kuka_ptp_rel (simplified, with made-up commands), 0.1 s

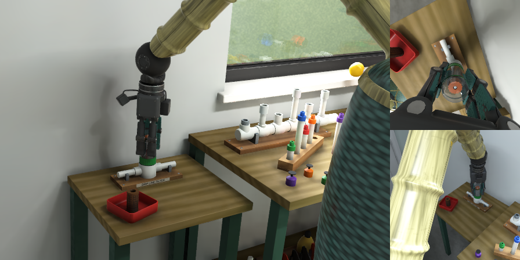R joints 136 -12 14 93 -2 -41 157, 778 9 97, 1 0 -100, 68 -74 1, 39. Torso joints 404. Camera -259 755 646, 70 -61 -36, -63 -77 7

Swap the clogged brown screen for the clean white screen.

PTP_REL {A1 -0.05, A2 0.15, A3 0.15, A4 -0.01, A5 -0.35, A6 -0.01, A7 -0.75}
GRIP(53.7)
